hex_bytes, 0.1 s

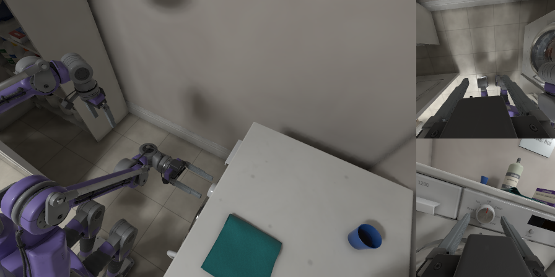R 10 750 317, 87 0 -49, -48 -21 -85, 72. L -372 696 557, 0 100 0, 87 0 -49, 80. Camera 1527, 3 82 57, 100 -3 0

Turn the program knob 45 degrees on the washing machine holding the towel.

8007FE85280080080023C800801800800800800000
